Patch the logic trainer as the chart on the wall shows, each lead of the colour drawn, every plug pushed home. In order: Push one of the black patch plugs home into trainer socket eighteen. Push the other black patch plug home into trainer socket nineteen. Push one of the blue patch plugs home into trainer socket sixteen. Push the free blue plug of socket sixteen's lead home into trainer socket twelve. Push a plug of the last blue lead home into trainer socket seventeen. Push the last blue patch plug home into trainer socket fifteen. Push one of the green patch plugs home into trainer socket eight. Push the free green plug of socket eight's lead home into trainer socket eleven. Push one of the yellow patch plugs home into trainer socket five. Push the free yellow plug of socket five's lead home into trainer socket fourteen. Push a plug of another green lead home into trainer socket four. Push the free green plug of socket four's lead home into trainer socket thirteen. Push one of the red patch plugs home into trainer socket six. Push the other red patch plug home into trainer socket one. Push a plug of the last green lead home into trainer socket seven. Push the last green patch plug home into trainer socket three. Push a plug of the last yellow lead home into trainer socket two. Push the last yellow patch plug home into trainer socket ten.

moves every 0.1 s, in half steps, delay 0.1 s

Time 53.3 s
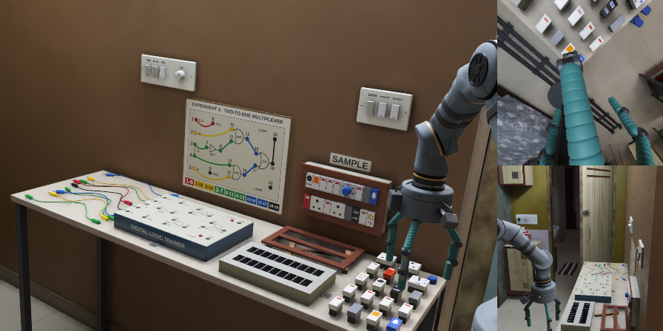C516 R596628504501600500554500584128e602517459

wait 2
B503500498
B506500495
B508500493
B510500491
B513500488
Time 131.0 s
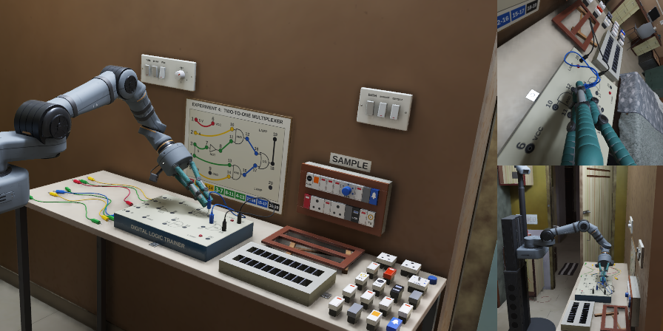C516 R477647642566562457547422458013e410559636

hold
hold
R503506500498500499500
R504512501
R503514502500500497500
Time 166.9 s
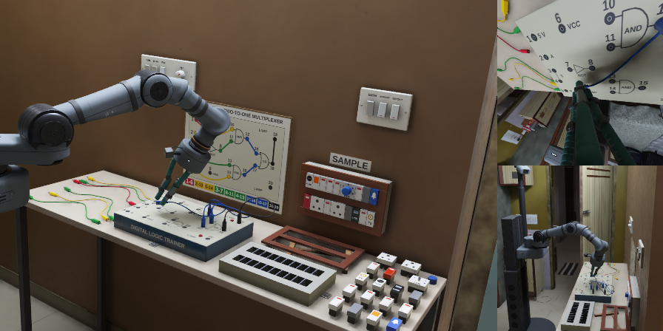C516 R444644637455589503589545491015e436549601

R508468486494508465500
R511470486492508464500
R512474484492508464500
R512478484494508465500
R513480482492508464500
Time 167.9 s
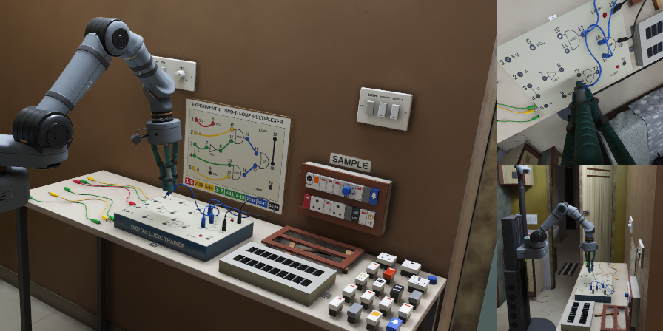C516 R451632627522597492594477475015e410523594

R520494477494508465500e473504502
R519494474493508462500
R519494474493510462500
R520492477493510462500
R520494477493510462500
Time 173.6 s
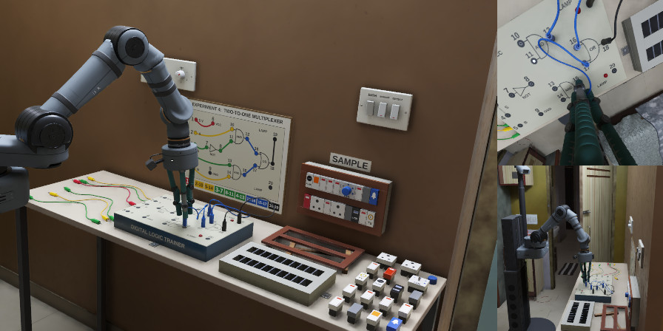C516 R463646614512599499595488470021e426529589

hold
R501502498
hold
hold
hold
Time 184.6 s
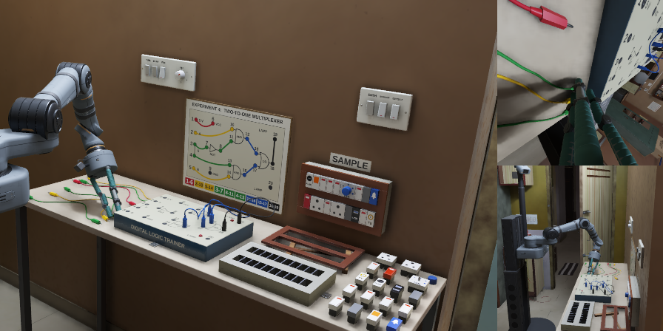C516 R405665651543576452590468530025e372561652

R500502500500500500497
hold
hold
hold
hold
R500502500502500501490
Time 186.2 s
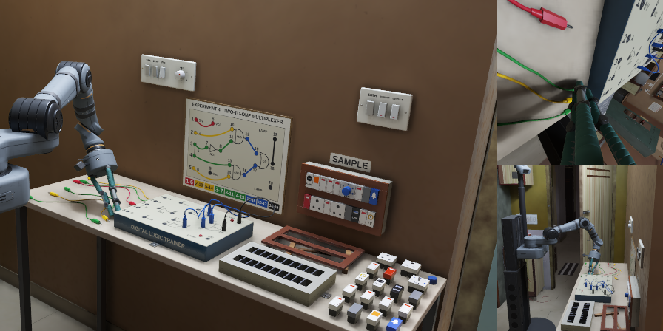C516 R405662651543577453590468529015e373557650

R515454496519506512500e540434447
R519454494526510515500e550424433
R523452492530510517500
R522452494530510517500
R522452497531510516500
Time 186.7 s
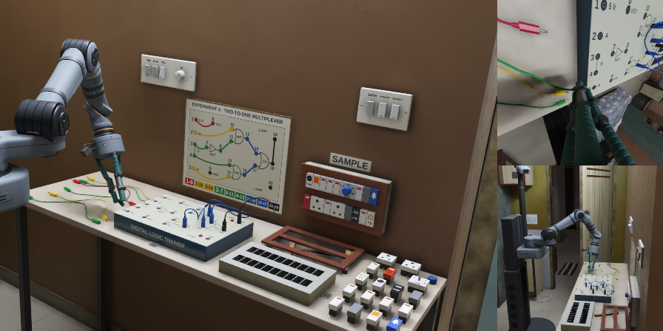C516 R410650650530590470595473516015e385536632

R524454495532510517500
R528456493531510518500
R530460493531510518500
R532464494530510517500
R533468492530510517500
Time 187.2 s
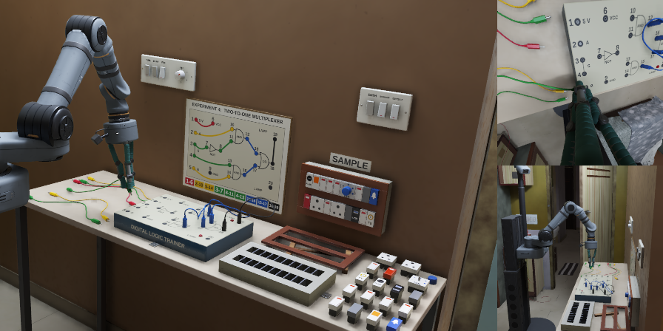C516 R417638648514599497599486501015e397522609

R537472490532508517500
R540476490532508517500
R542482487532510517500
R544486488532510517500
R548490486532508517500
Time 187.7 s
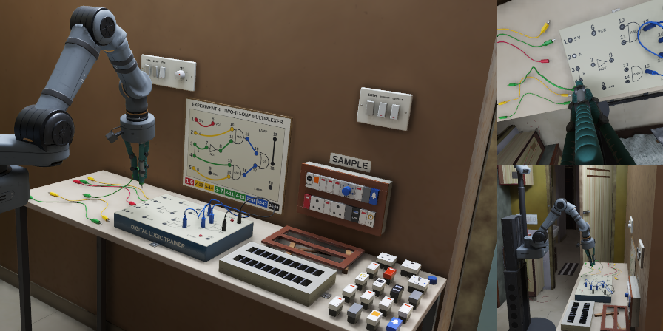C516 R426632646501597523600501491015e405518592

R551492486531508518500
R551492486534508518500
R550492487534508518500
R550492487534510518500
R550494487532510517500
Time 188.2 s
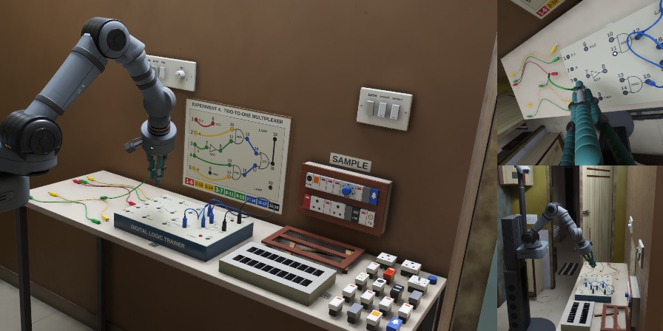C516 R440629641489584553597522485015e420527570

R548500489532508517500
R544510488531508516500
R534532491524506511500
R522552494515504506500
R510562497
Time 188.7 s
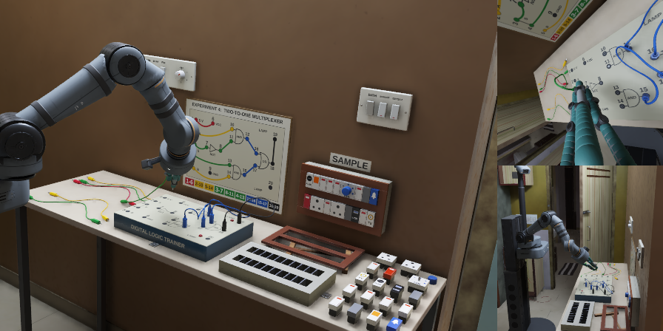C516 R451632638484567573592537486015e431539563

R501562498
R498546499
R500530500
R500514500500500500500
hold
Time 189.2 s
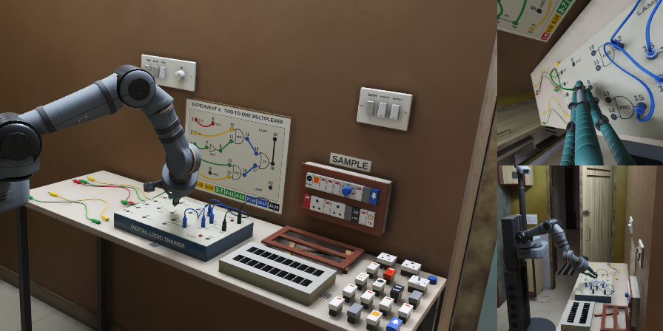C516 R453645638484564575591538487015e436550564

hold
hold
hold
R497506500
R496510499
R494514498502500501500
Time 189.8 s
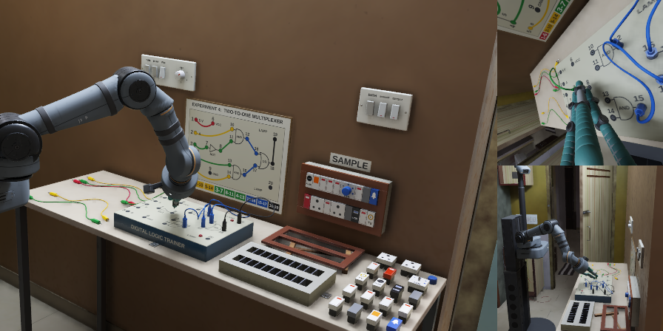C516 R452646638484564575591539487015e436551564

R492514497
R494514498
R497512500
R500510500
R500508500499500502500
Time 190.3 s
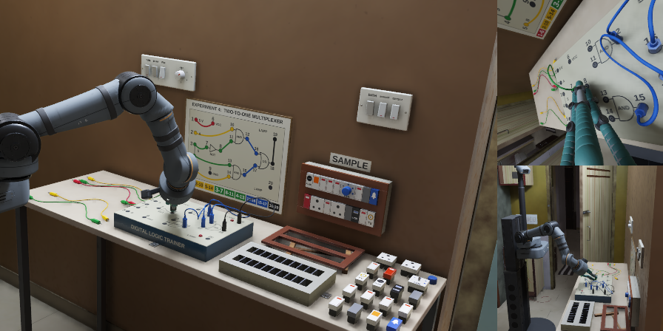C516 R451650638483563576591539487015e436554564

R500506500
hold
hold
R498506499496500499500
R500506500492500497500
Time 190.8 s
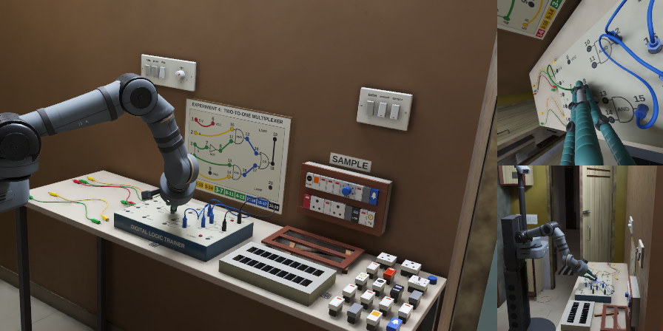C516 R451650638483564575591540487015e437554564

R500508500485500496500
R500510500481500496500
R498514499476500495500
R500514497476500495500
R500512497481500496500
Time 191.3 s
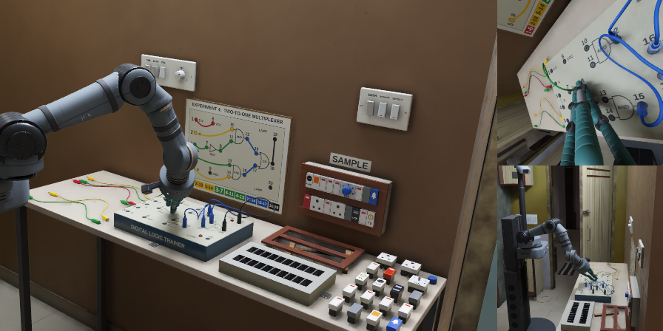C516 R451651638486575565592534481015e434548570

R500514497487500498500
hold
hold
R501508496
R500502497493500500510
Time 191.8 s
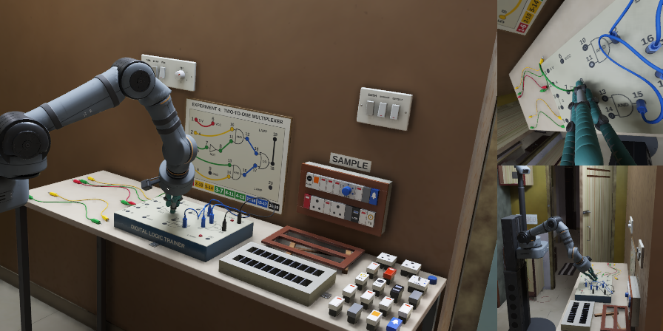C516 R451651638487578562593532480015e434546572

R500500497488500499506
R498498499485500496500
R499494502479500494500
R498494503472500494500
R500494507466498492500
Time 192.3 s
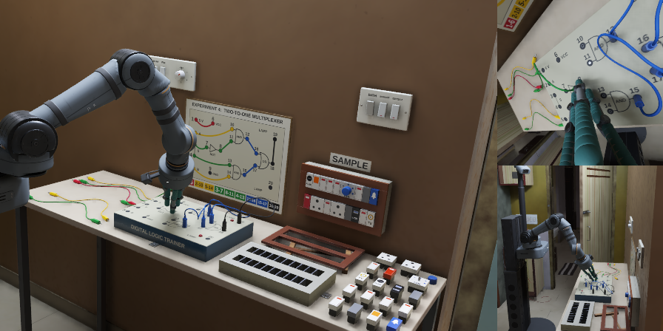C516 R451650638489587548593525475021e432539579

R498492509463498492500
R498492509462500491500
R498492509462500491500
R498492509462500491500
R500490507464500491500
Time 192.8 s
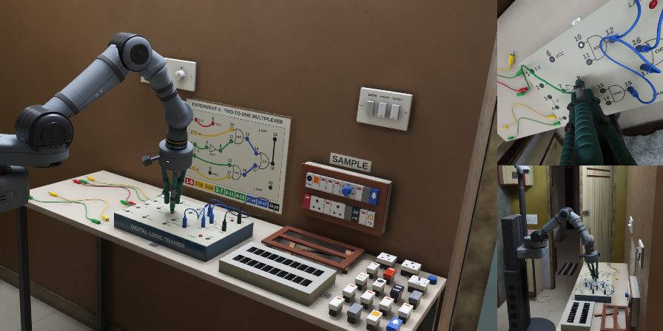C516 R451648640495599516595510470021e425533599

R501492506472500491500
R502494501478500493500
R501496498485500496500
R500500500
hold
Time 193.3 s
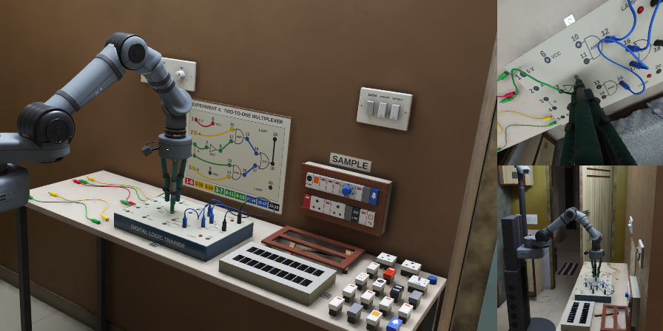C516 R451646640500600499595500469021e422534607

R500500500500500500479
hold
hold
hold
R500502500
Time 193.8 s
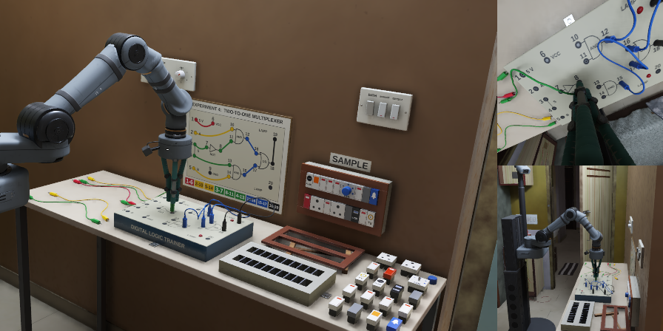C516 R451646640500600499595500469007e422534608

hold
hold
hold
hold
hold
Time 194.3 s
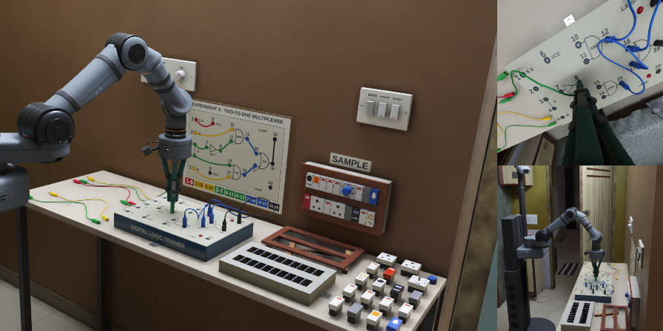C516 R451646640500600499595500469005e422534608

R500502500
R500504500
R500506500
R500512500
R500518500
R500526500500500500500
R500530500
R500532500
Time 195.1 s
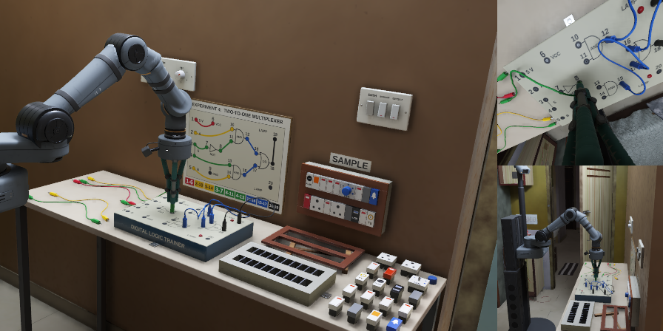C516 R451648640500600500595500469005e422535608

R500536500
R500542500
R500548500
hold
hold
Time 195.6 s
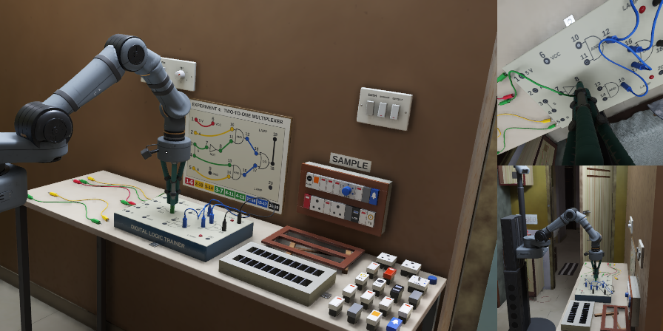C516 R451649641501600501595499469006e423536609

hold
R500524500
R500510500498500503516
R500504500
R500502500
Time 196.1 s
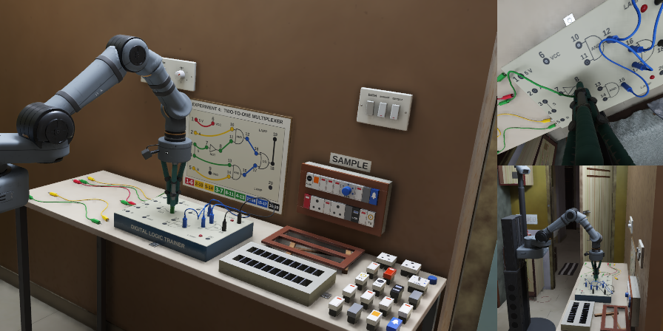C516 R451648641500600500595500469007e422535608

R500500500
hold
hold
R500498500
R500490497
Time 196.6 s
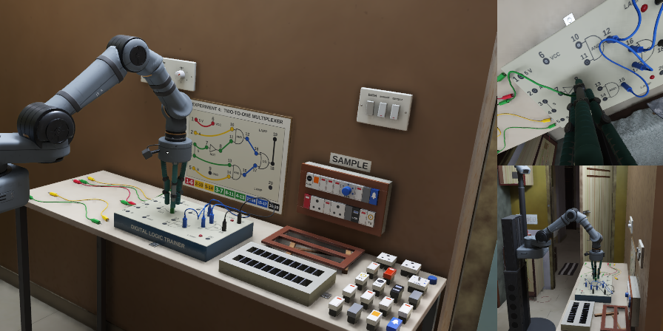C516 R451648640499600499595500469022e422535608

R501480496
R502468494500500500503
R502456494
R499438502
R490426513502500504500
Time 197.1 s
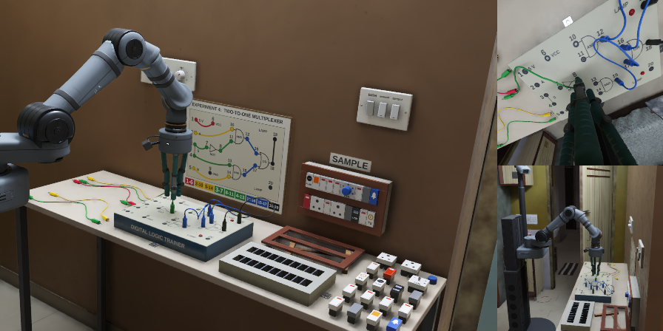C516 R451638640500600500595500469025e420529604

R474430531506504512500
R460444547510508523500
R447476558513512530500
R442508561513512532500
R438530563515512534500
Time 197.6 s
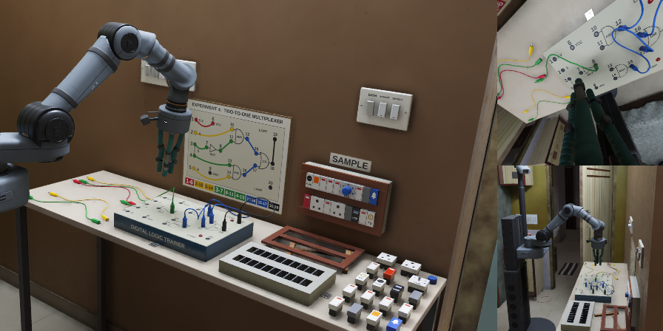C516 R440627652480598510590522463025e419529606

R436542565516514532500
R436552565516514532500
R438558566516512529500
R440566563514512528500
R444568558514512525500
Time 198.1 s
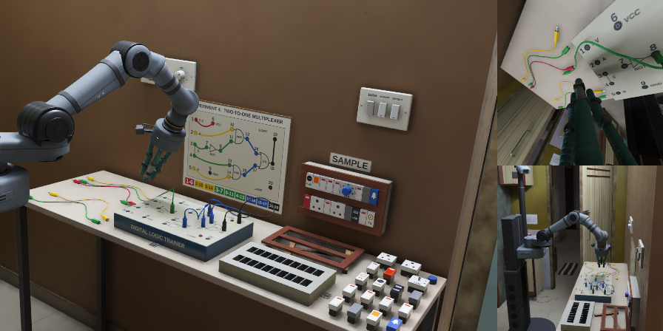C516 R425639668458587524577549459025e424539613

R455566546512510521500
R466560532510508517500
R480544520507506510500
R490528510504504505500
R495514504
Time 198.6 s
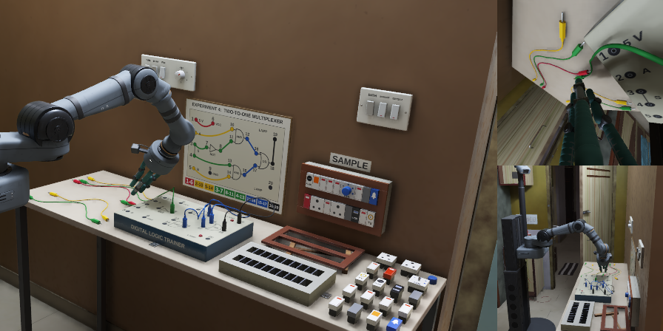C516 R415654677446577534565564458025e427556620

hold
hold
hold
R496502502499500502500
R492504504493502502500
R488506506485504506500
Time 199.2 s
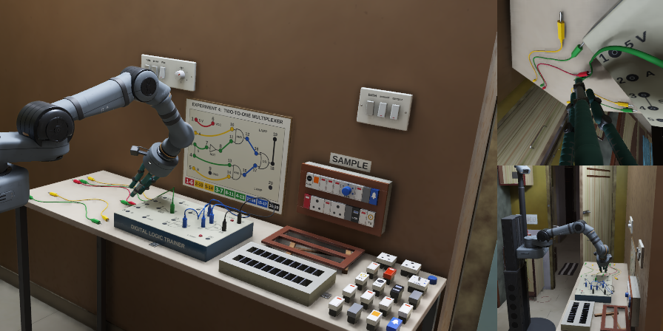C516 R414655678445577533564564457025e427557621

R483506510478506509500
R476508512474506511500
R472510511470508513500
R474510511470508513500
R480508510477508510500
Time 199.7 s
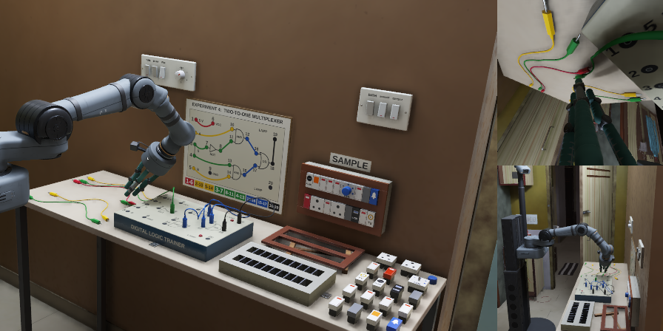C516 R408657680440577519555558439025e423567630

R485510506485506506500
R489514504489502504500
R493518502
R499520502
R505514504
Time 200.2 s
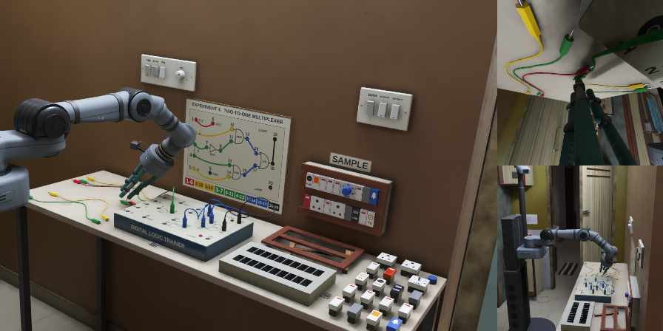C516 R405661682436576512550552431025e422575633

R508508509
R510508513
R511504516
R511500516
R510496513
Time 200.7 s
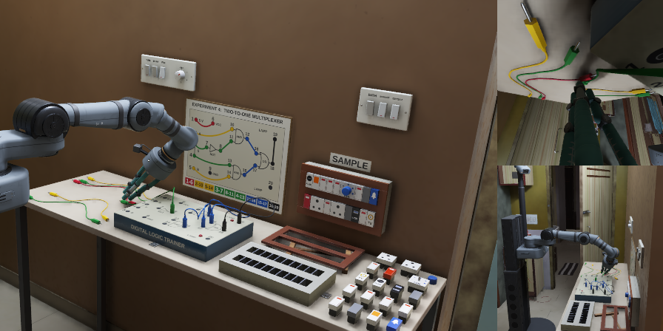C516 R407662684436576512550553431024e421582633

R507484508
R504472501504500498500
R506472492513500492500
R509482482521502488500e522402457
R514488475525502484500e516412442
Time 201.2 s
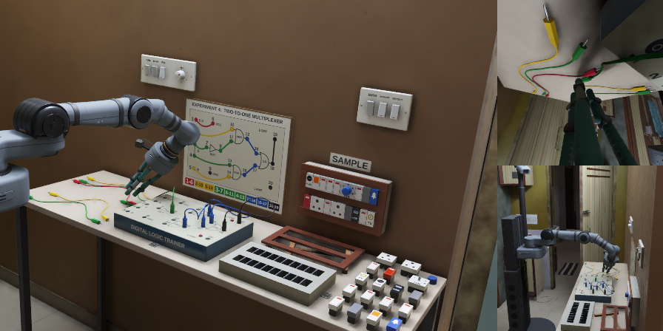C516 R409657685439578517552555435025e423571629

R514488471529502482500e508418439
R511488476526500482500
R510492477521500486500
R506494485514500491500
R506498489509500494500
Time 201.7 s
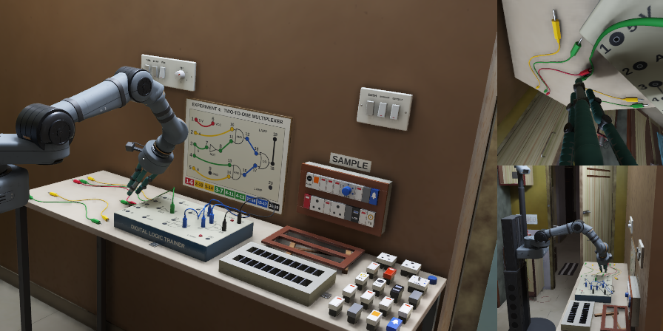C516 R412655679451580535560560447025e424556618

hold
hold
hold
R500500500
hold
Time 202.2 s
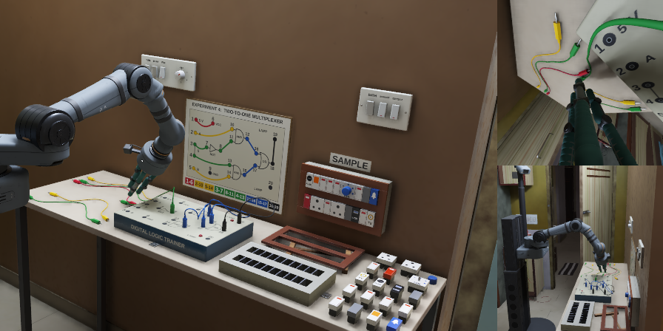C516 R413654678453580538561561449025e424554615

R497500500497500500500
R495502504492500504500
R488506509487500508500
R484510511482498514500
R478510513477496518500
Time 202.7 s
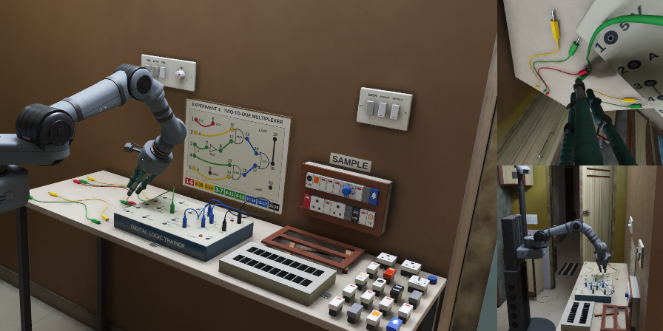C516 R411655679449580532559559445025e424558620

R478512513472498517500
R478510513474498515500
R481510508478498513500
R488512506486498509500
R493516502494500505500
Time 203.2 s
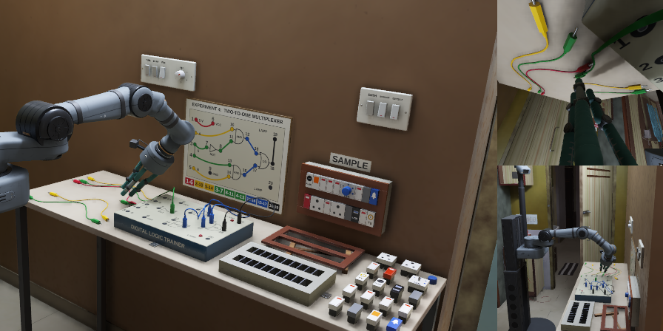C516 R406658682437577513552554433025e422574631

R496518502498500503500
R499518502
R504514505
R508508509
R510504513
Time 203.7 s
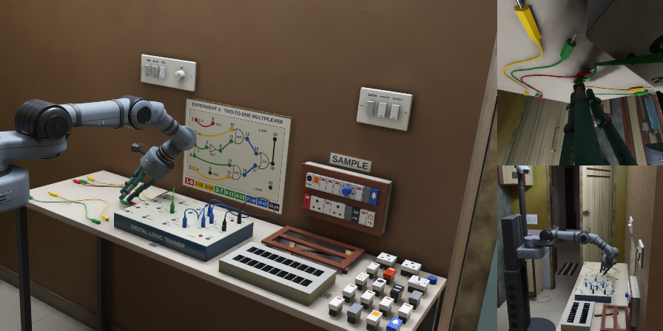C516 R405662682436576511551553432025e422580632

R511502516
R512500517
R510496513e482542511
R505484506501500498500e480486517
R502472501504500495500e483436520
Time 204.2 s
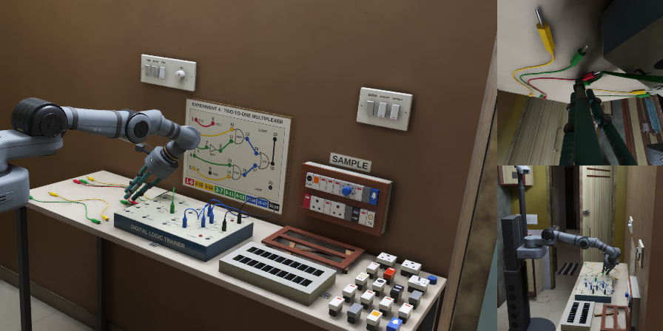C516 R409662686436576511551553432025e419588635

R503472492510500490500
R508484483516500485500
R510488477522500481500e477396480
R512486474524500478500e474404471
R512486474521500478500e470428470
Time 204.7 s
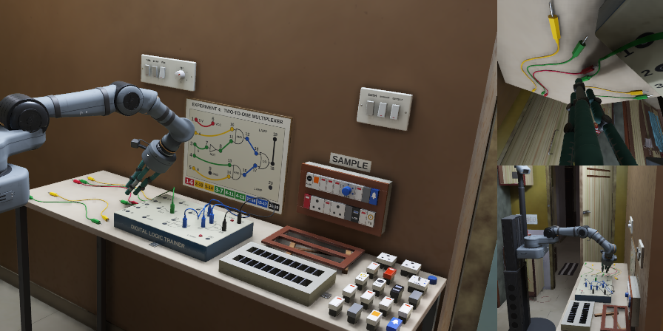C516 R410656683446581523558556441025e412562633

R507490478518500483500
R505494484512500487500
R506498489506498492500
R502498494502498497500
hold
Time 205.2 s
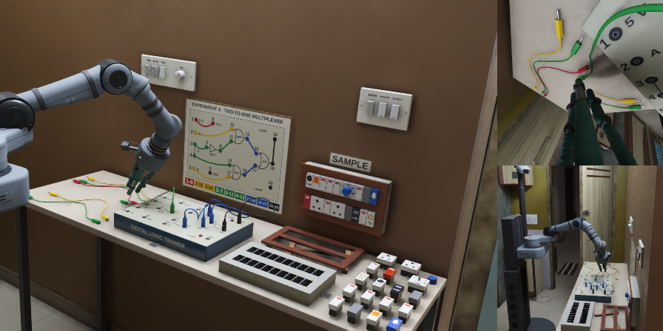C516 R412654679456583534565556449025e408554628

hold
R495506504499496502500
R490512507500492500500
R479520512500486500500
R471524516500480500500
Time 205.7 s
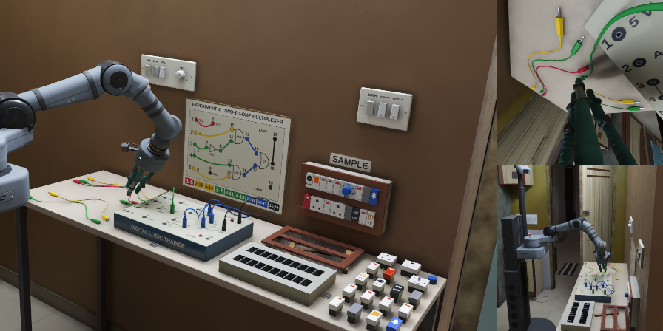C516 R411655679455583533567556451025e408555629

R471528516500478500500
R478528513500482500500
R484526508500490500500
R492524504500496500500
R497522500
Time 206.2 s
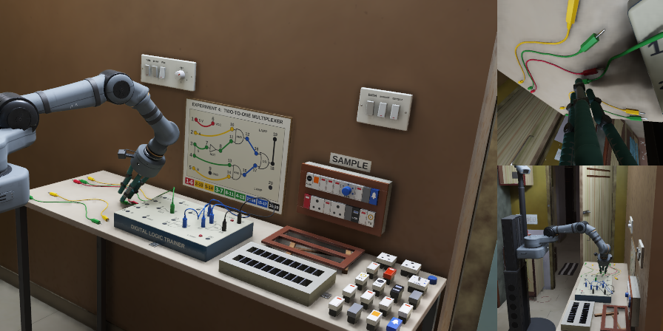C516 R404662683450583525574556462025e407563635

R500518500
R500510500
hold
hold
hold
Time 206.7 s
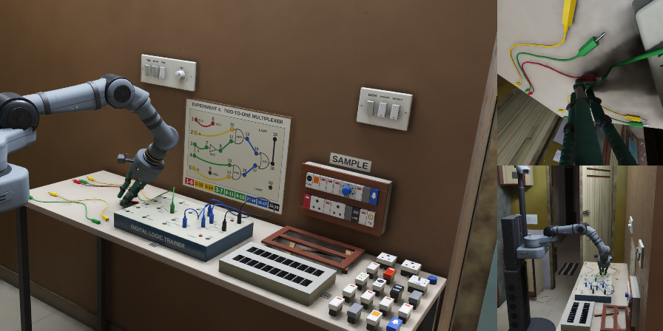C516 R404665683450583525574556462025e408565636

R502504501500500500475
R503504502
R502504501
hold
hold
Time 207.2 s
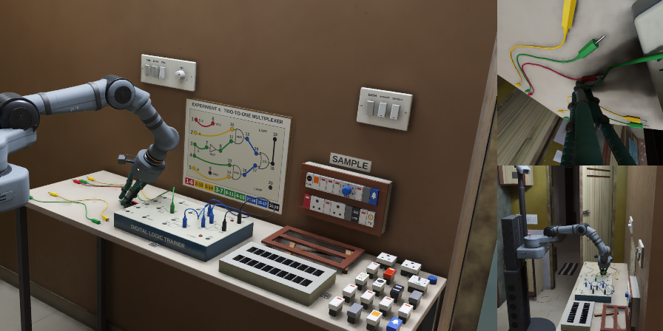C516 R404666683450583525574556462016e408566636

hold
hold
hold
hold
hold
